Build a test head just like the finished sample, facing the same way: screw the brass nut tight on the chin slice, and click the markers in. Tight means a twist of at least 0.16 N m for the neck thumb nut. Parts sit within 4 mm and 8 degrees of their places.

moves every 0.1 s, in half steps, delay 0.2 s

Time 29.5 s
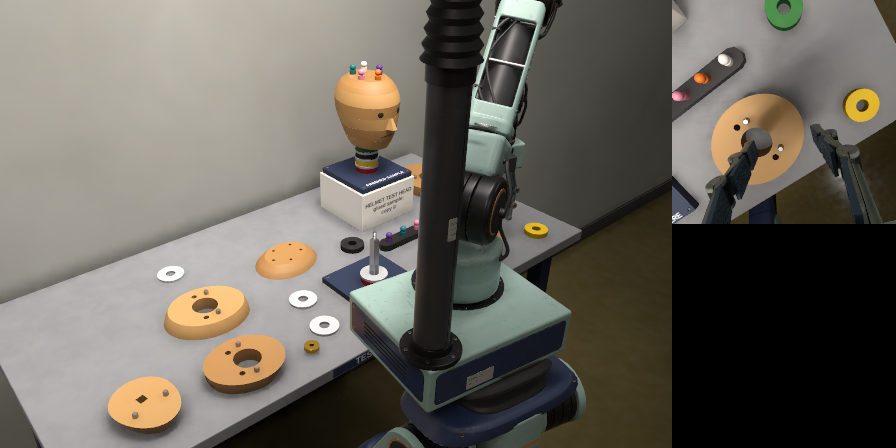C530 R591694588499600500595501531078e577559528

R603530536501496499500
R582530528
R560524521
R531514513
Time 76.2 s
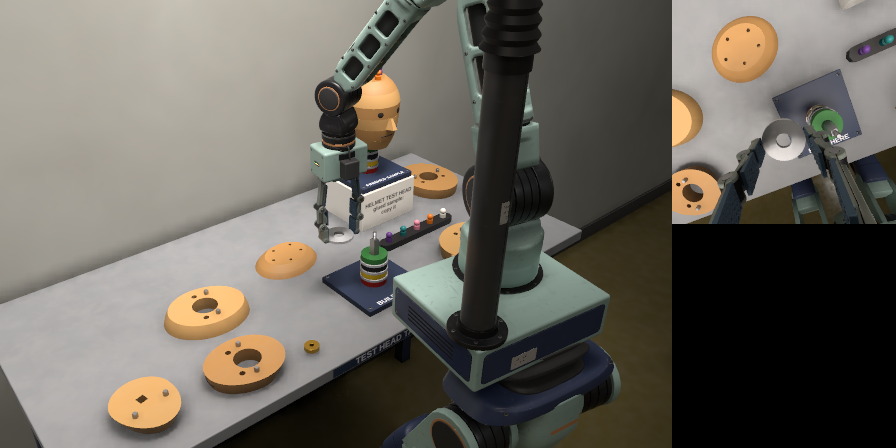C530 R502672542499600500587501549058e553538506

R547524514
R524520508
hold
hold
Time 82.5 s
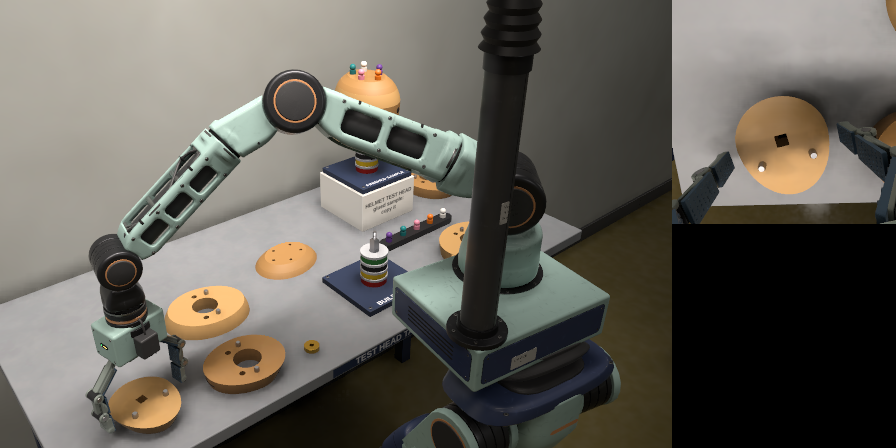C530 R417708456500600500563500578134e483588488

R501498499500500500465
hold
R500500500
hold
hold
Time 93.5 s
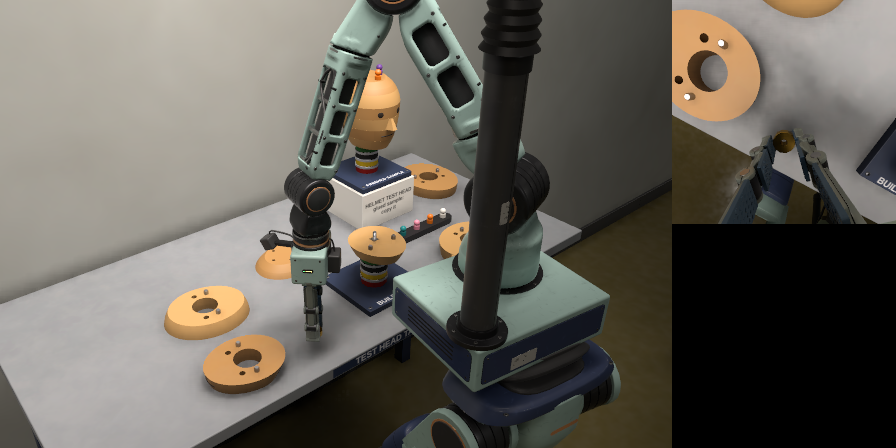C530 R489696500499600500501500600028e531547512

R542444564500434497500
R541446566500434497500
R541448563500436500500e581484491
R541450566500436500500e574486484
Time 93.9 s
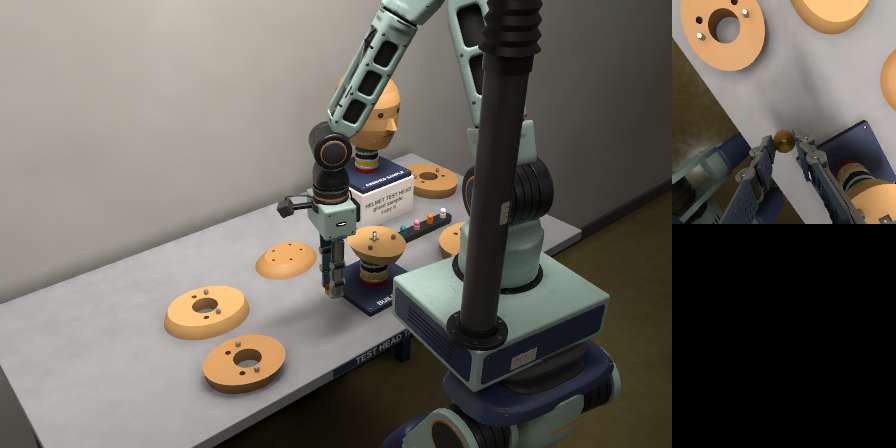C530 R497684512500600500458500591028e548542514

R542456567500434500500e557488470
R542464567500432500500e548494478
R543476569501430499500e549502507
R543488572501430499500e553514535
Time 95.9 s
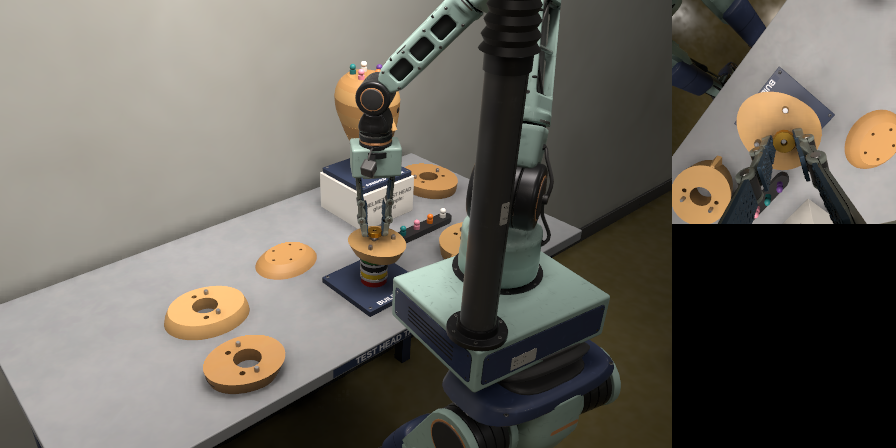C530 R518676547500600500400500495028e577545525

hold
R499504501501514501500
R499502501501540501500
R499502501500566500500
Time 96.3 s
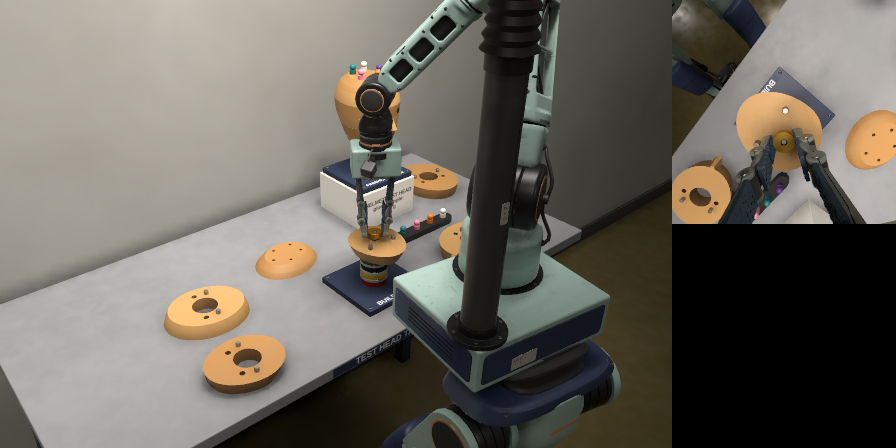C530 R518676547500600500400500497028e577545525

R499502501500584500500
R499504501500592500500
R499504501500592500500
R499502501501594499500
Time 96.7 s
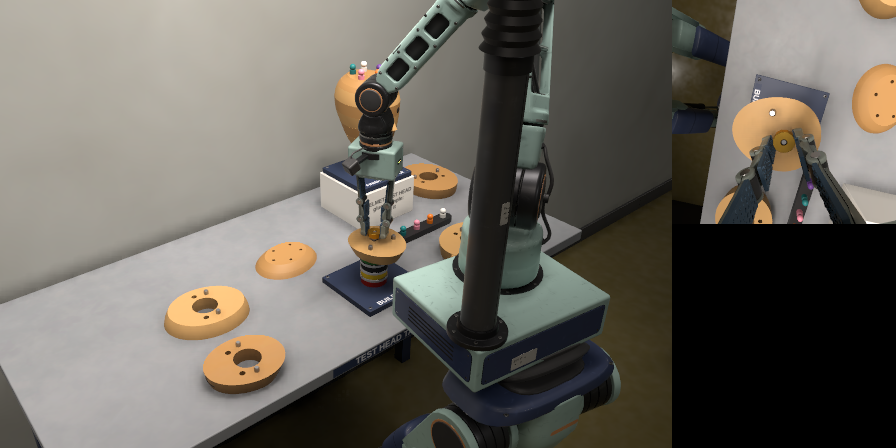C530 R518676547500600500411500546028e572543520

R499502501501592499500
R499502501500592500500
R499502501500594500500
R499504501501592499500
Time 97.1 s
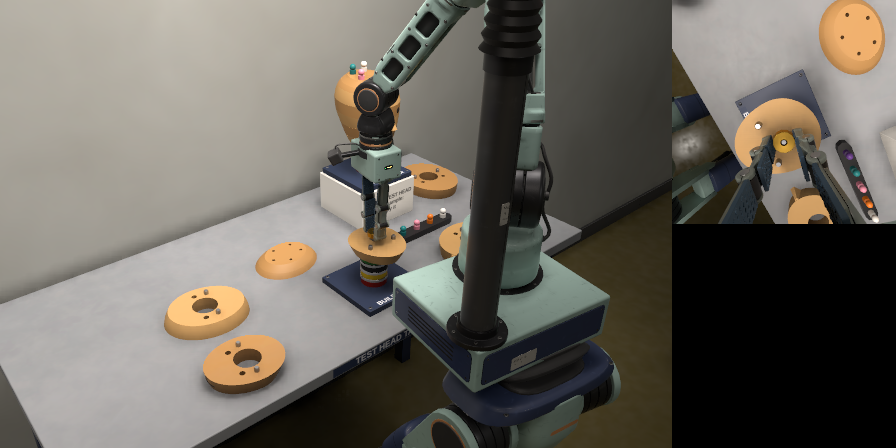C530 R518676547500600500462500592028e566540515

R499504501500592500500
R499502501501592501500
R499502501501594501500
R499504501500592500500
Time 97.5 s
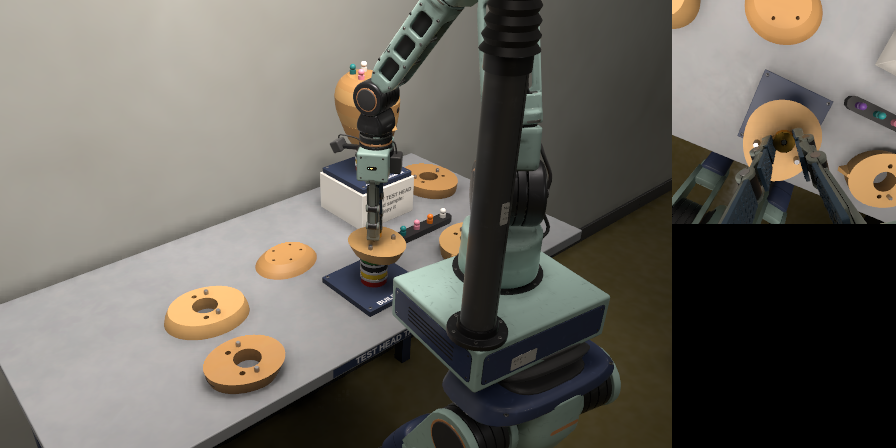C530 R518677547500600500530500595028e562539512

R499504501500594500500
R499502501500594500500
R499502501500592500500
R499504501500592500500
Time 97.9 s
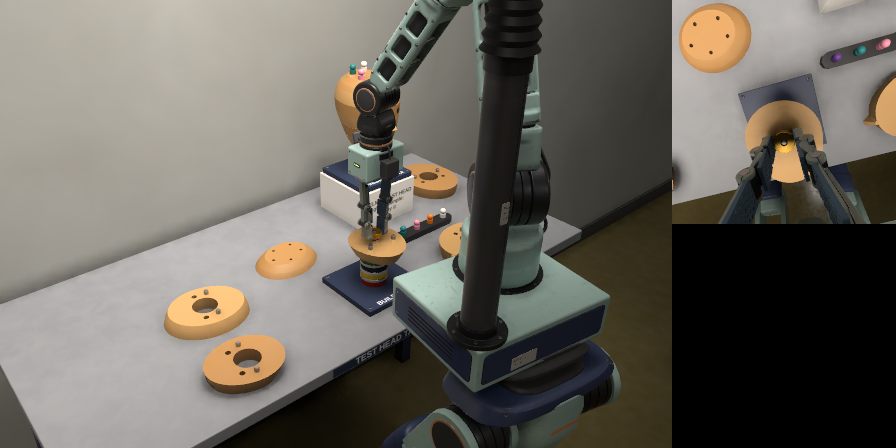C530 R518677547500600500584500554028e559539509

R499504501500592500500
R500502500500592503500
R497502500501592501500
R497504500501594501500
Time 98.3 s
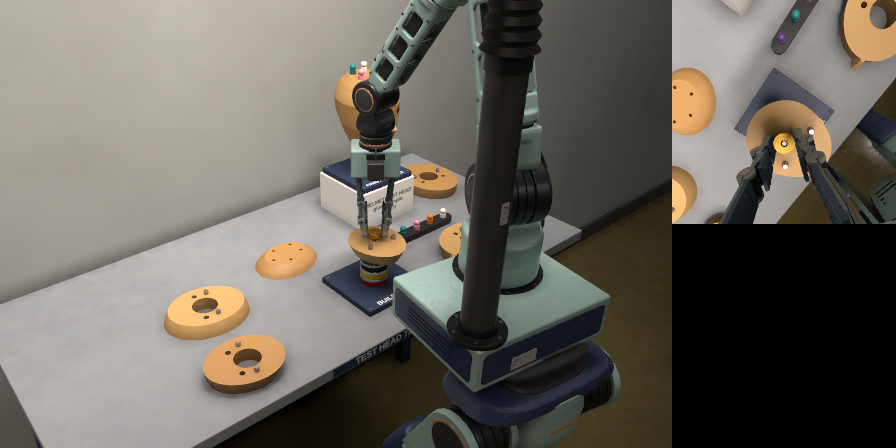C530 R518677547501600500599499487027e557538508

R497504500501592501500
R497504500500590500500
R497502500501592501500
R496502501501594501500
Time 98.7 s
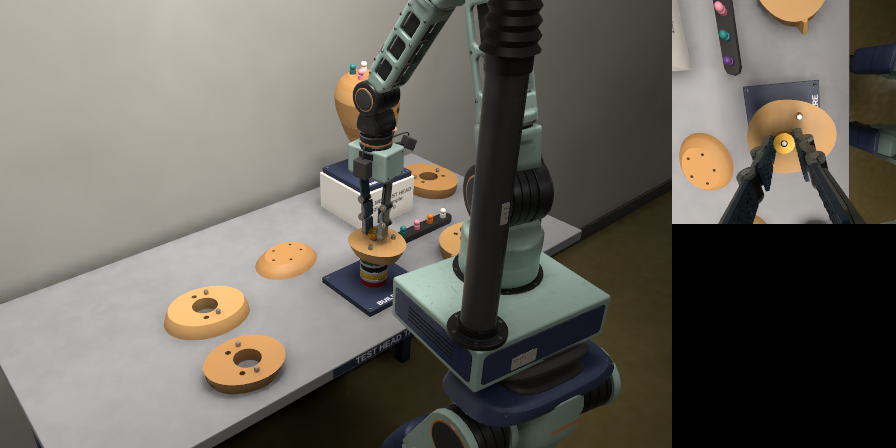C530 R518677547500600500568500427027e555538506

R496504501500592500500
R496504501501590501500
R496502501501580501500
R496502501501566501500
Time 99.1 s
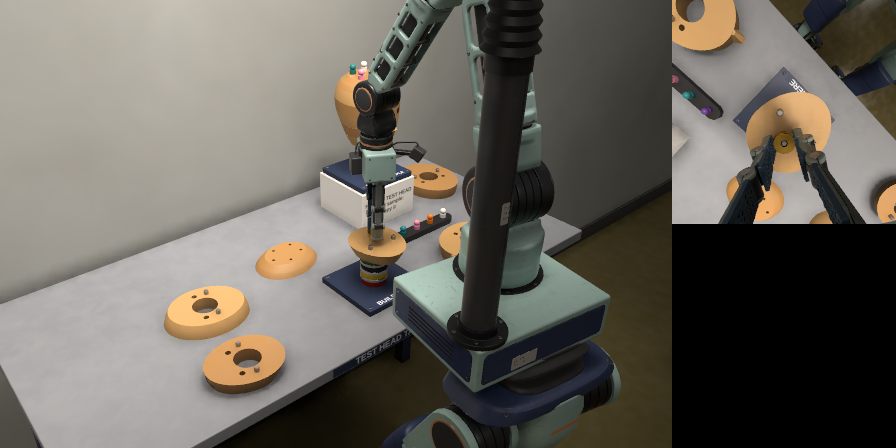C530 R518677547500600500498500400027e553538505

R496502501501536501500
hold
hold
R497502503500500500515
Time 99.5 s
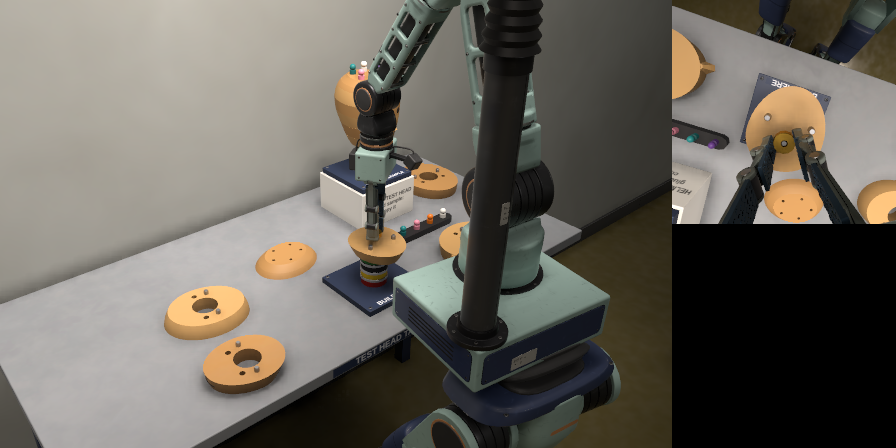C530 R518677547500600500467500406027e552538504

R499500501500496500500
R499500501501472501500
R500500500501444501500
R500500500500418500500
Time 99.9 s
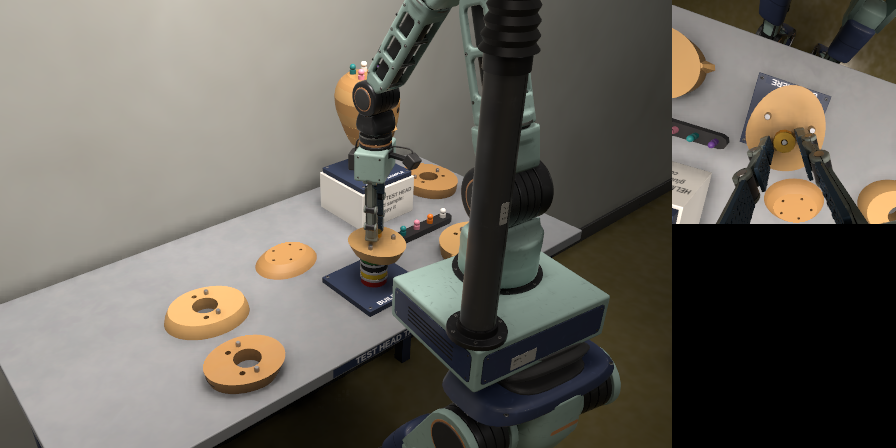C530 R518677547500600500471500404040e552538504

R500500500500398500500
R500500500500392500500
R501500499500392500500
R500500500500390500500
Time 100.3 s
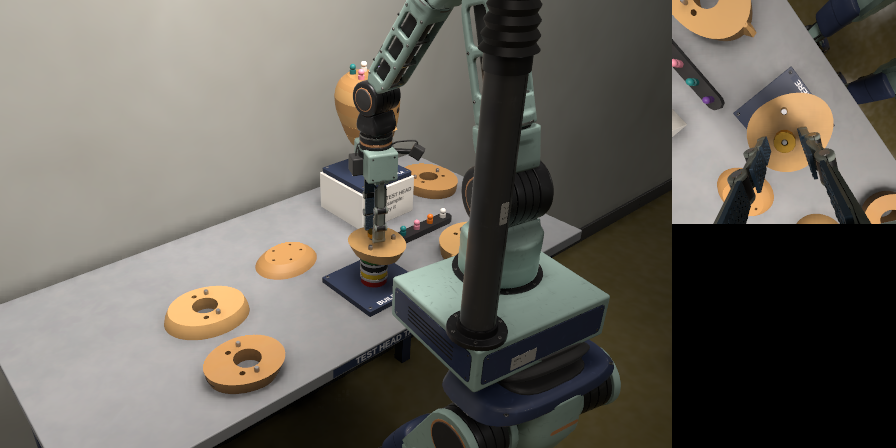C530 R518677547500600500536500407042e553538505

R500500500500390500500
R500500500500390500500
R500502500500390500500e512500513
R500502500500390500500
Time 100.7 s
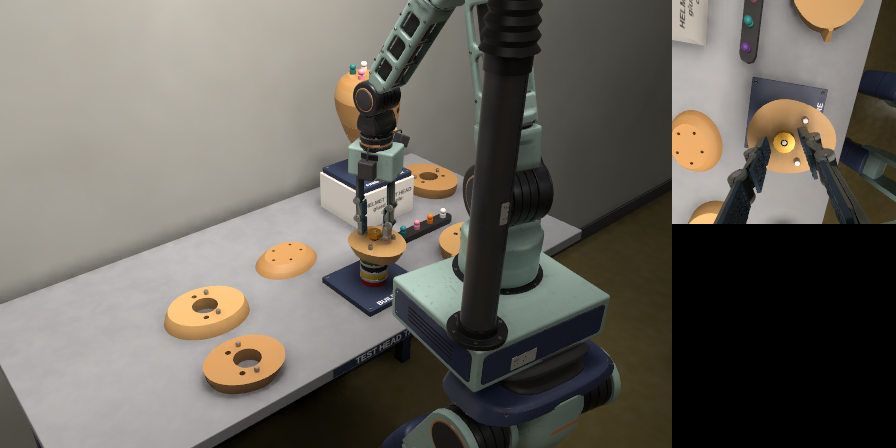C530 R518677547500600500593500464042e555538506

R500500500500390500500
R501500499500390500500
R501500499500388500500
R500500500500390500500
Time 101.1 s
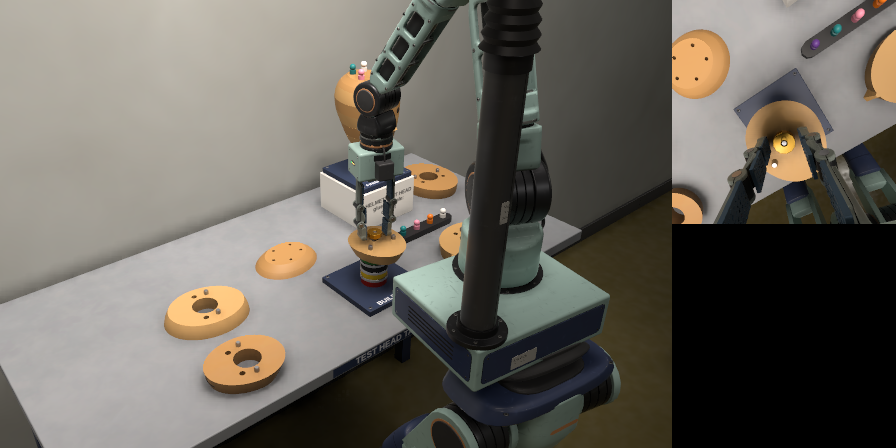C530 R518677547500600501589500545042e557538508

R500500500500390500500
R500500500500392500500
R500500500500390500500e518504516
R500500500500390500500
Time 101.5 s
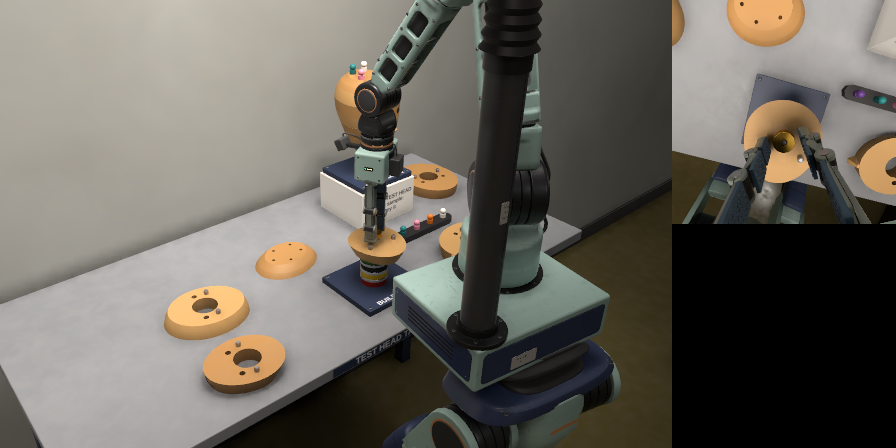C530 R518677547499600500527500596042e559538509

R500500500500392500500
R500500500500390500500
R500500500500390500500
R500500500500390500500
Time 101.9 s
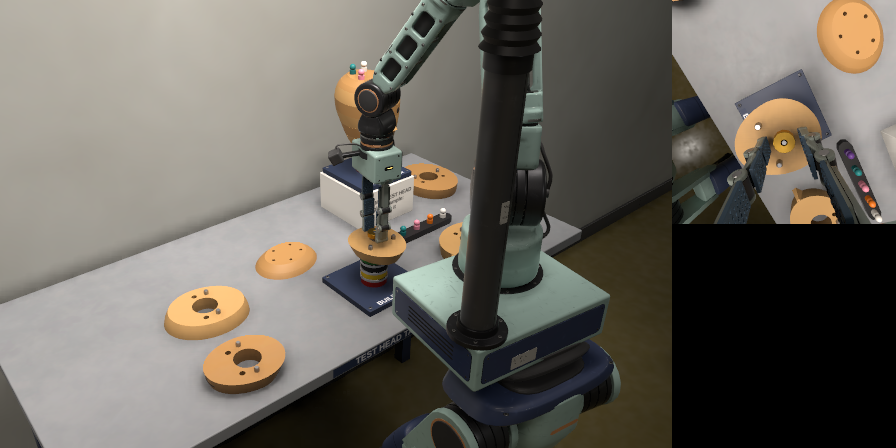C530 R518677547500600500447500585042e563539513

R500500500500394500500e529512523
R500502500500410500500
R501500501501430501474
R499500501500462500500
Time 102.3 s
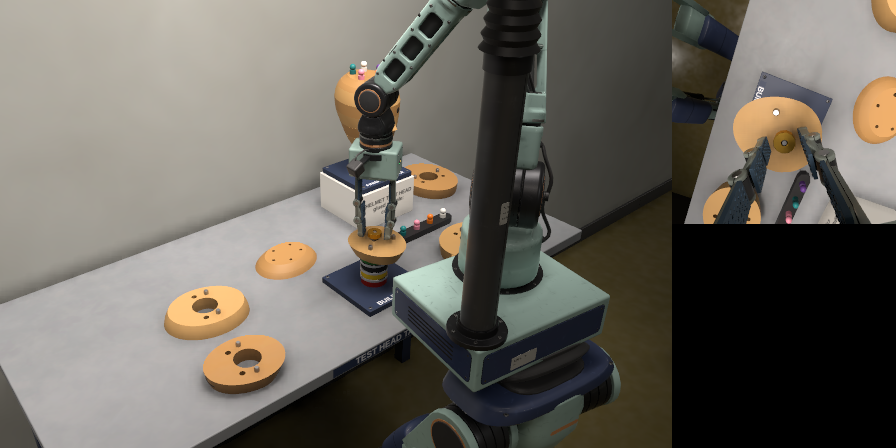C530 R518677547500600500402500520042e568541517

R500500500500494500500
R499500501500528500500
R500500500500556500500
R500500500500584500500
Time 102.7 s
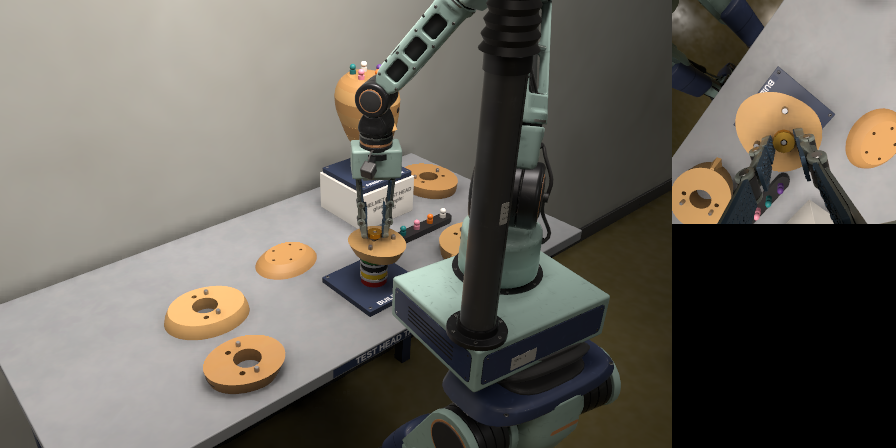C530 R518677547500600500400500500029e571542519

R500500500500602500500
R500500500500608500500
R499500501500610500500
R499500501500610500500
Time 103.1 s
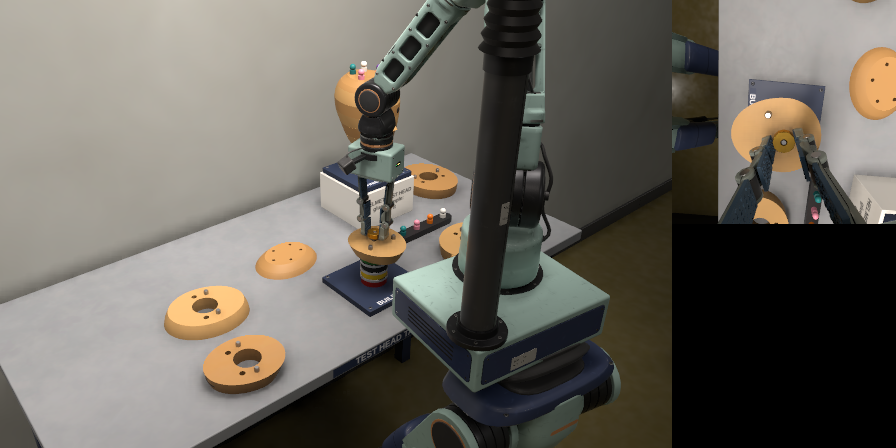C530 R518677547500600500421500561029e566540515

R499500501500608500500
R499500501500610500500
R499500501500610500500
R499500501500610500500
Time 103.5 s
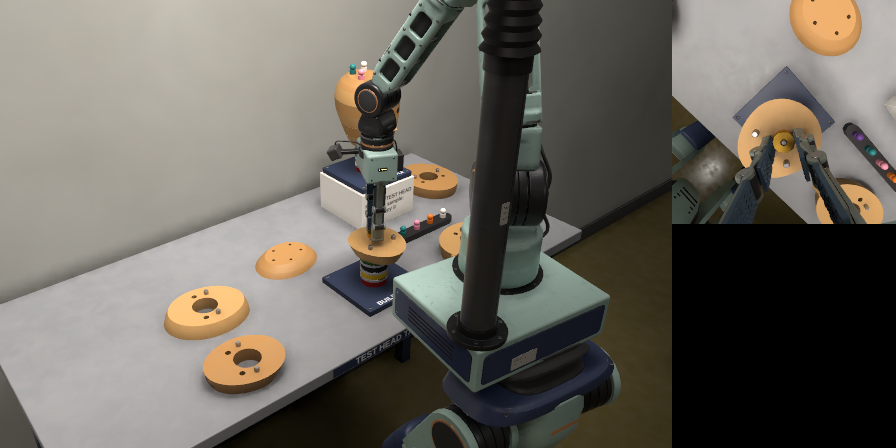C530 R518677547499600500492500600029e562539511

R499500501500610500500
R499500501500610500500
R497498503500608500500
R497498503500610500500
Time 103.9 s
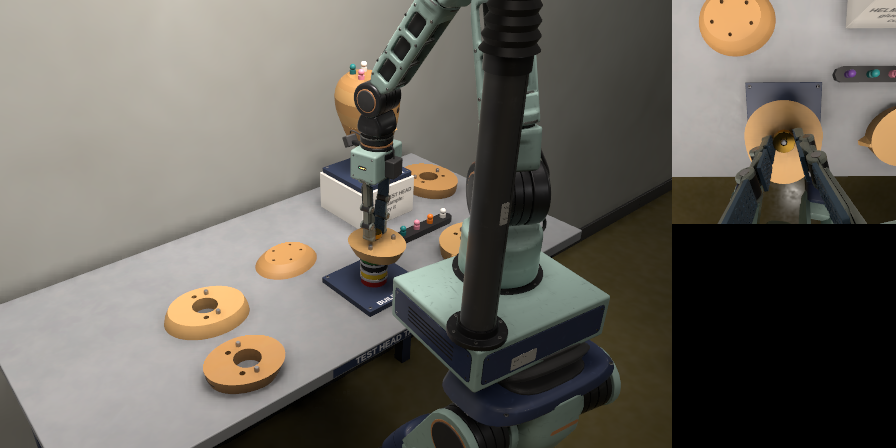C530 R518677547500600500568500573029e558538508

R499498501500610500500
R499498501500610500500
R500498503500610500500
R500498503500610500500
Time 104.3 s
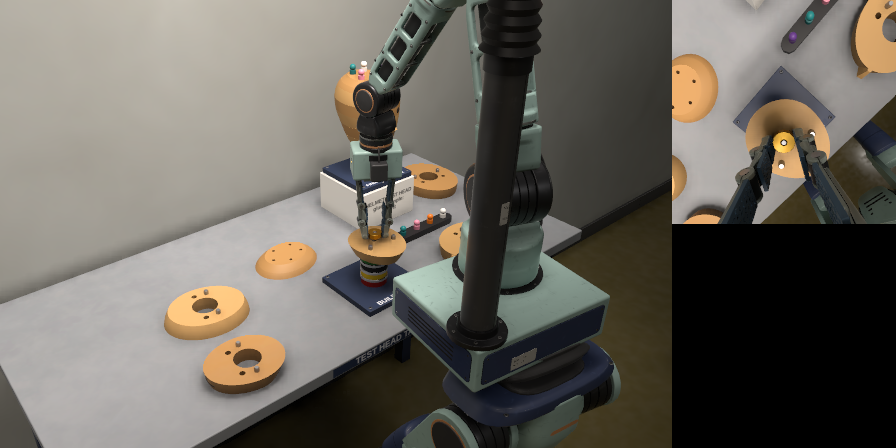C530 R518677547500600500600500499029e556538507

R500498503500610500500
R500498503500610500500
R500498503500610500500
R499498501500610500500
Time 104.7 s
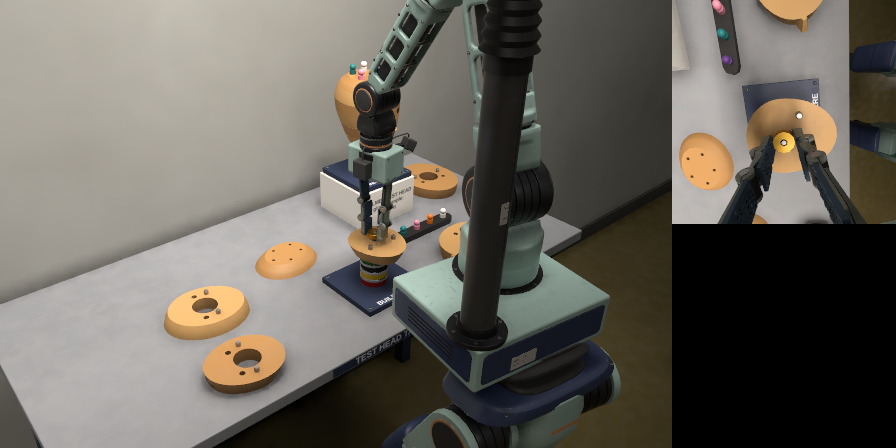C530 R518677547500600500566500425029e554538505

R499498501500608500500
R499498501500592500500e500498500
R499498501500570500500
R499498501500538500500
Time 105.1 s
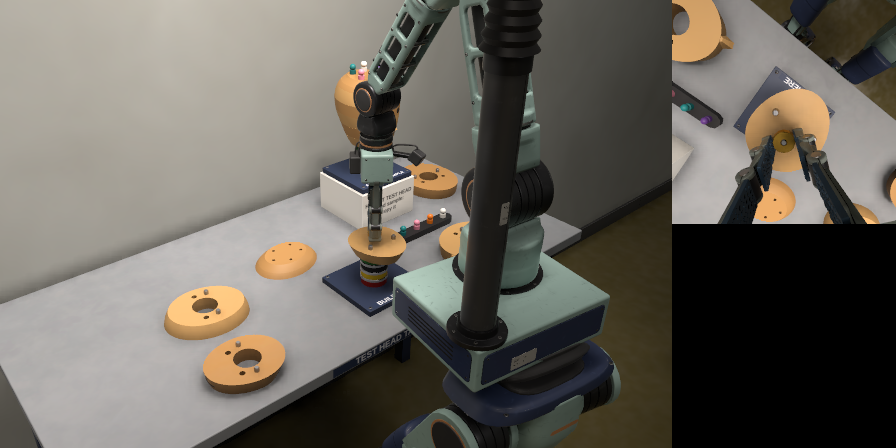C530 R518677547500600500491500400029e552538504

R499498501500512500500
hold
hold
R500498500500500500513
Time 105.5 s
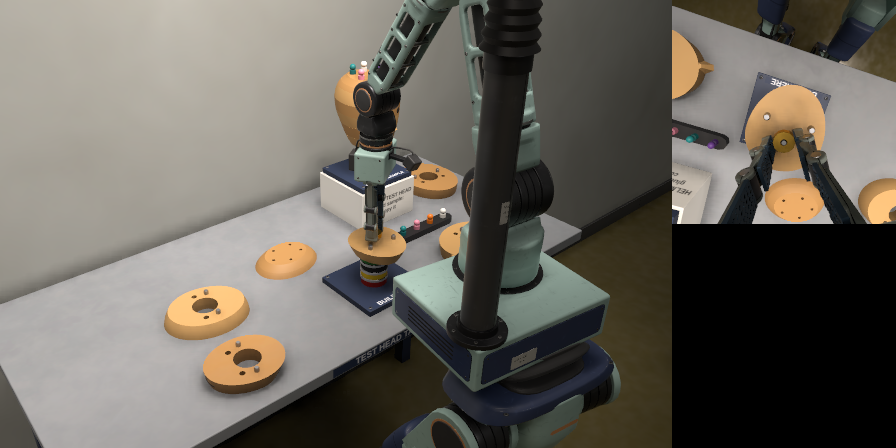C530 R518677547500600500467500406029e552538504

hold
hold
R501500499
R501500499500484500500
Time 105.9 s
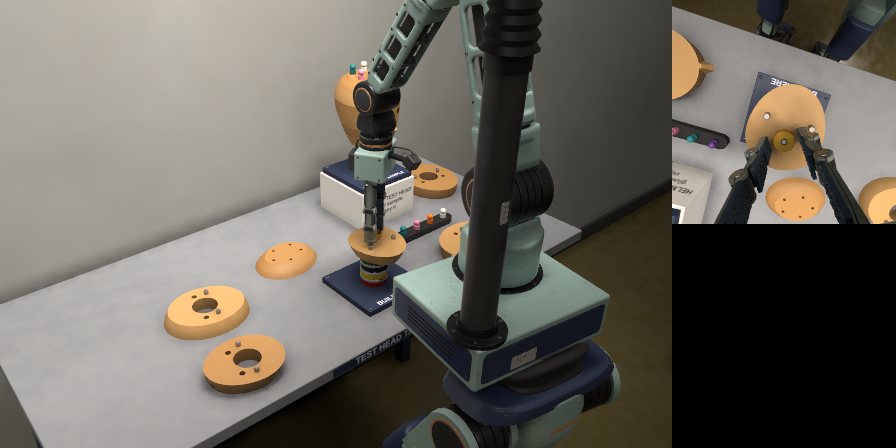C530 R518677547500600500466500406042e552538504

R501500499500456500500
R500500500500430500500
R500500500500406500500
R500500500500394500500
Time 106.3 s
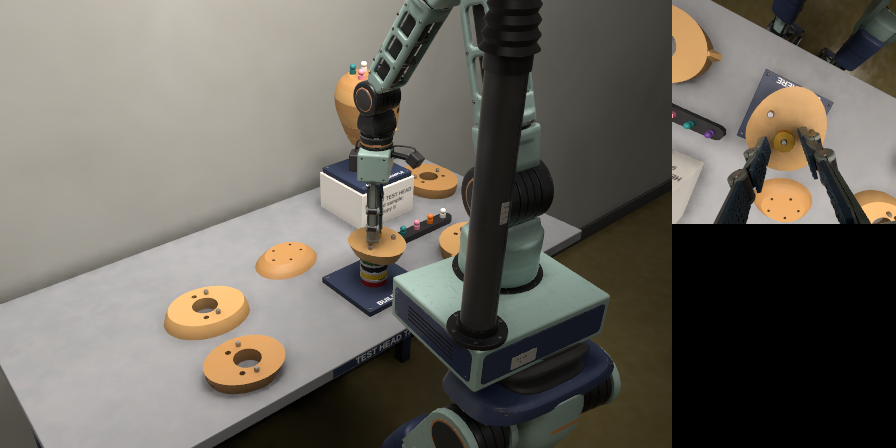C530 R518677547500600500488500401042e553538504

R500500500500392500500
R500500500500392500500
R500500500500390500500
R500500500500390500500
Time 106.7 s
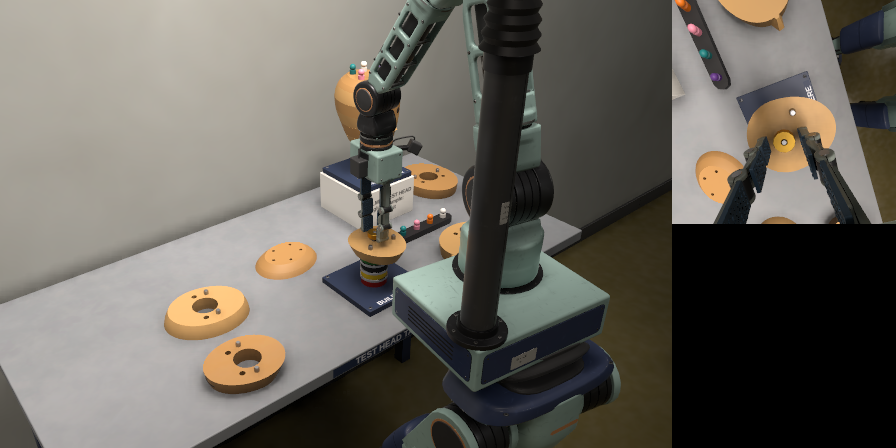C530 R518677547500600500562500422042e554538505

R500500500500390500500
R500500500500390500500
R500500500500388500500
R500500500500392500500e514502512
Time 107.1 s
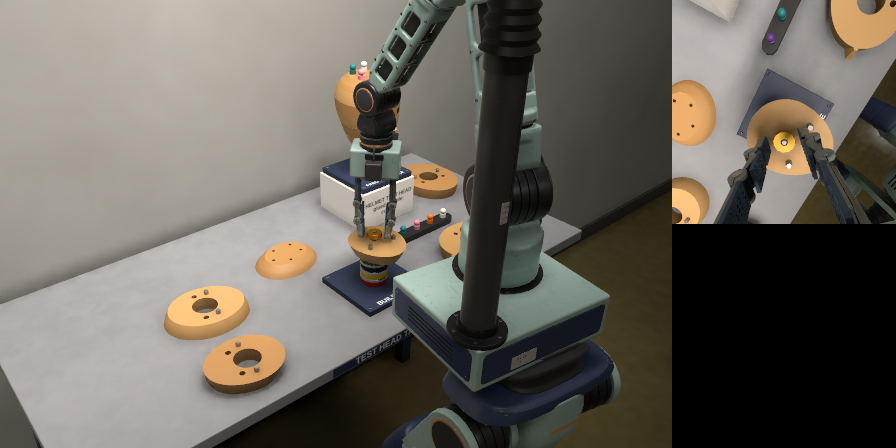C530 R518677547500600500600500494042e555538506

R501502501500392500500
R501502501500390500500
R500500500500390500500
R500498500500390500500
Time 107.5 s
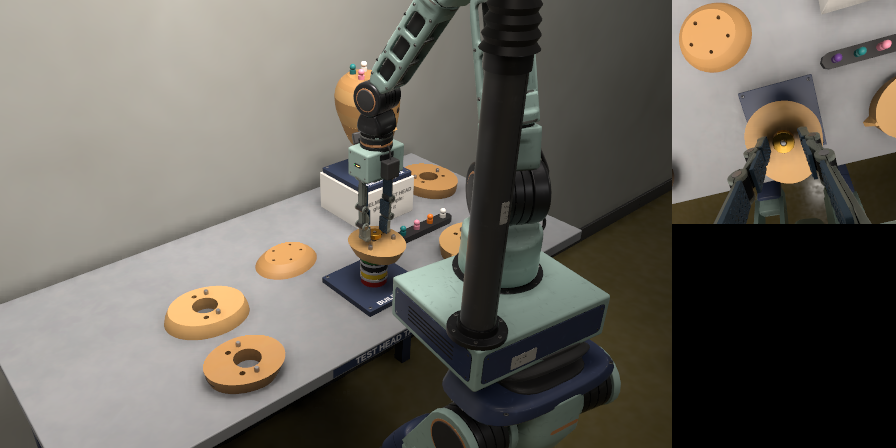C530 R518677547500600500571500570042e558538508

R500500500500388500500
R500500500500390500500
R501500499500392500500
R501500499500390500500e523506517
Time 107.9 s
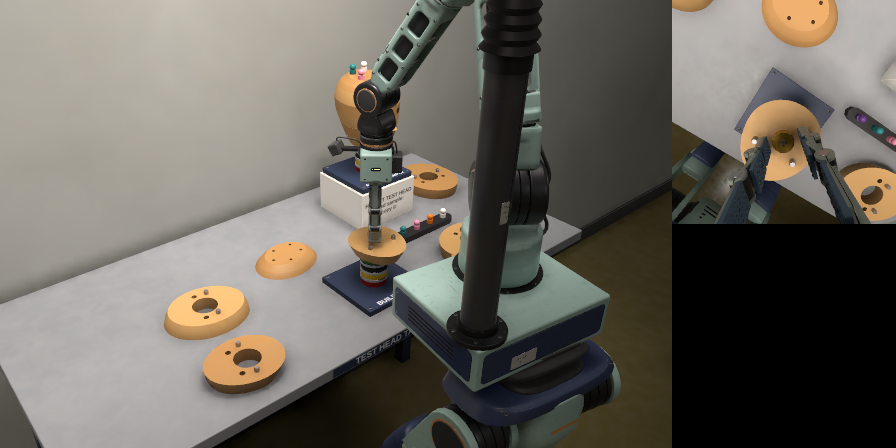C530 R518677547500600500496500600042e560539510

R500500500500388500500
R500500500500392500500
R500500500500392500500
R500500500500400500500
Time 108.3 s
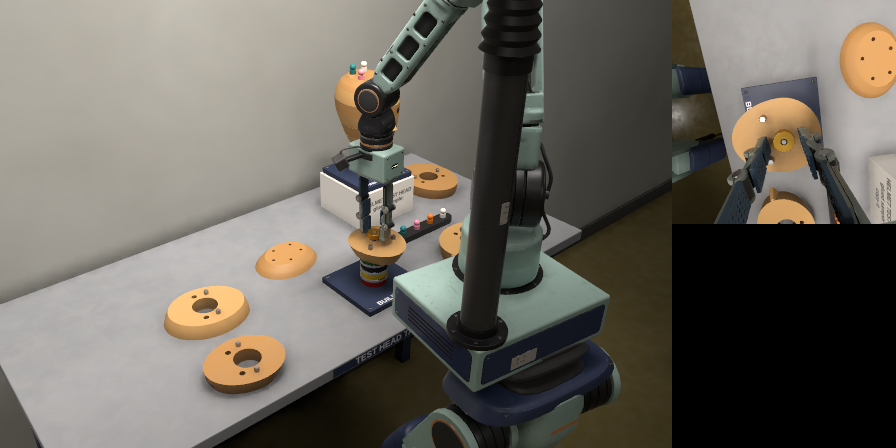C530 R518677547500600500423500564042e565540514

R500502500500418500500
R500502500500446500474
R500500500500478500500
R499498501500510500500
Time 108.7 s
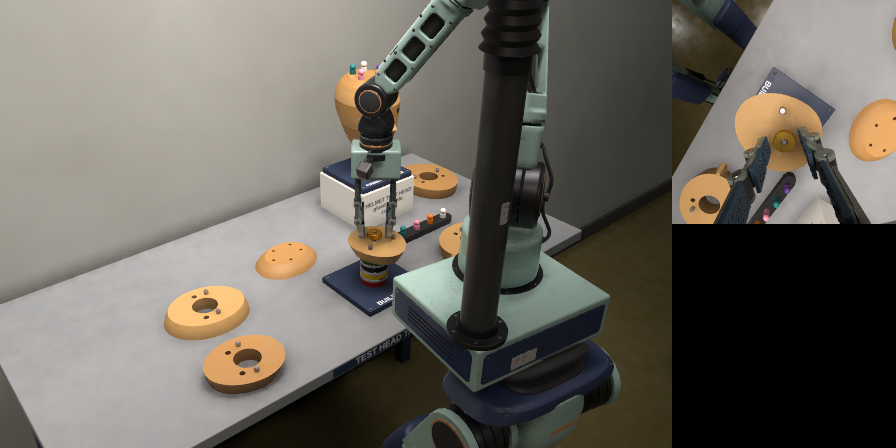C530 R518677547500600500400500498040e570542519

R497500500500542500500
R500500500500572500500
R500500500500594500500
R500500500500604500500
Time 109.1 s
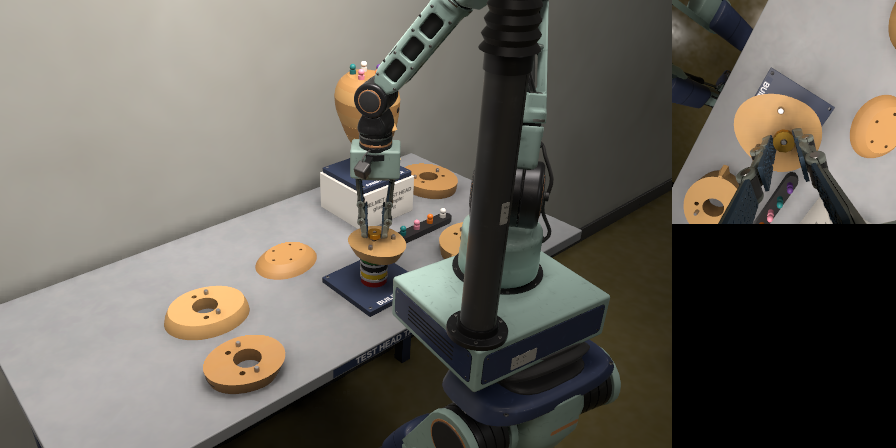C530 R518677547500600500403500526027e568541517

R500500500500610500500
R499500501500610500500
R499500501500608500500
R499500501500608500500
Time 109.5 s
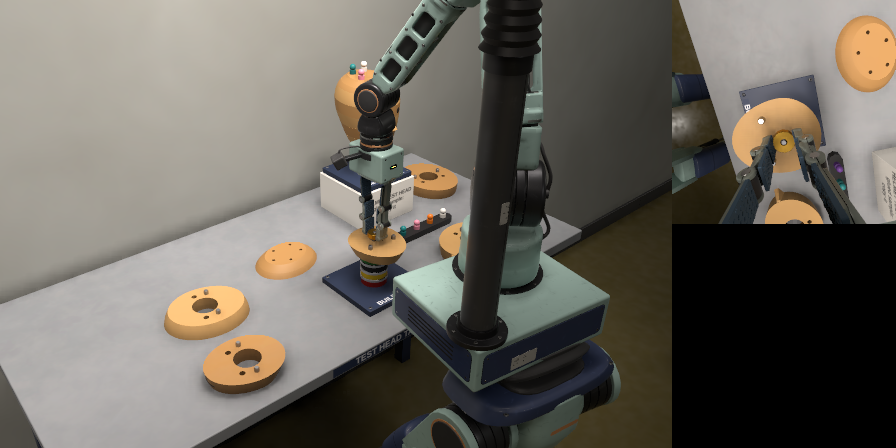C530 R518677547500600500444500583027e564540513

R499498501500612500500
R499498501500612500500
R499498501500610500500
R499498501500610500500
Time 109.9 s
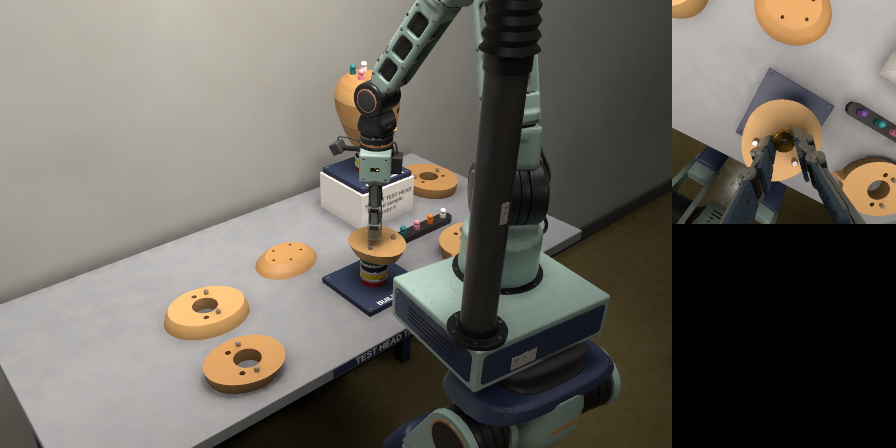C530 R518677547500600500533500594027e559539509

R499498501500610500500
R499498501500610500500
R499498501500608500500
R499498501500610500500
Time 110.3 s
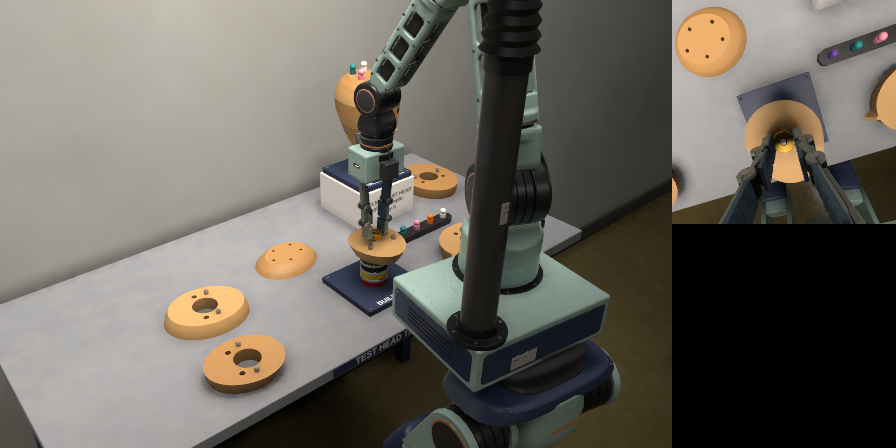C530 R518677547500600500592500539027e556538507

R499498501500610500500
R500498503500608500500
R500498503500610500500
R500498503500610500500
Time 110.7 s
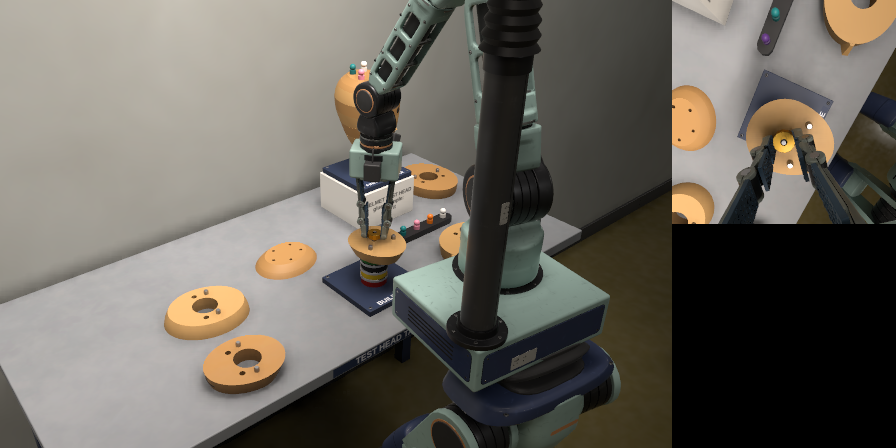C530 R518677547500600500595500468027e555538506

R500498503500610500500
R500498503500610500500
R500498503500610500500e500500500
R500498503499600501500
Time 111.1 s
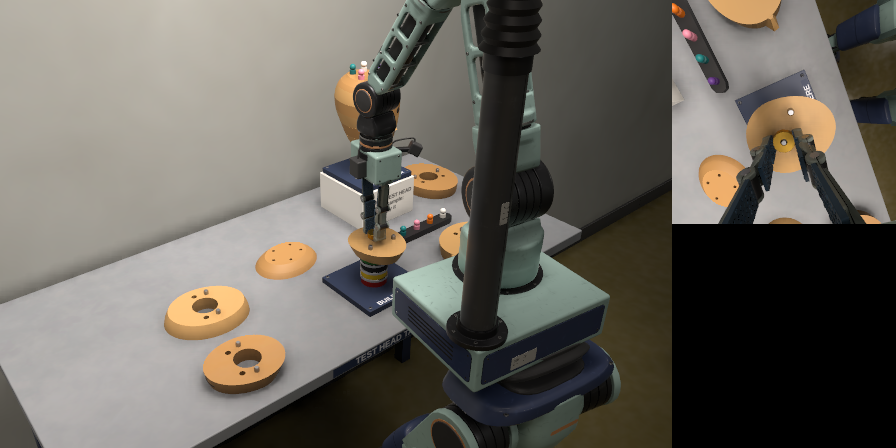C530 R518677547500600500539500408027e553538505

R500498503499584501500
R499498501500556500500
R499498501500524500500
hold
